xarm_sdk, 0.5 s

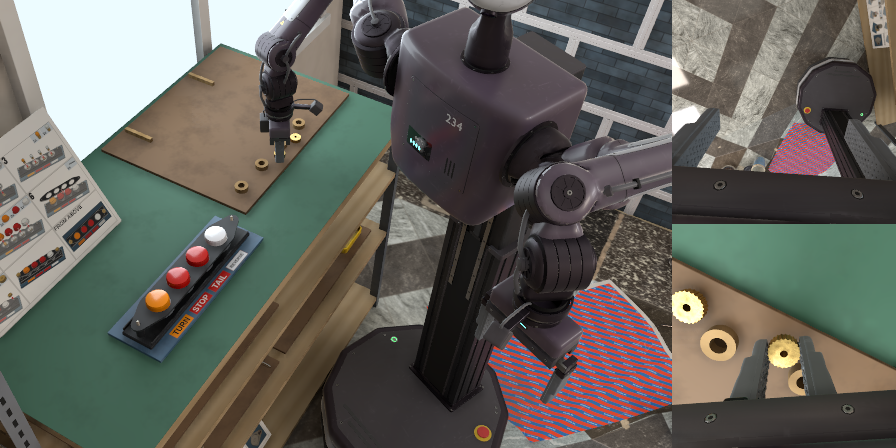R 133 -477 38, 0 0 -100, 55 84 0, 26. L 339 381 409, 0 0 -100, 0 -100 0, 110. Base. Camera 889 632 1247, -44 -51 -74, -79 61 5
right.set_servo_cartesian([132.8, -476.8, 38.1, 179.9, -0.2, 146.9])
right.set_gripper_position(199)
left.set_servo_cartesian([339.5, 381.3, 409.2, 180.0, 0.1, 0.0])
left.set_gripper_position(850)
base.move(0.0, 0.0, 0.0)

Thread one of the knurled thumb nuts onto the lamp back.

right.set_servo_cartesian([214.3, -427.1, 77.1, 179.9, -0.1, 190.3])
right.set_gripper_position(151)
left.set_servo_cartesian([340.2, 381.9, 408.8, 179.9, 0.1, 0.0])
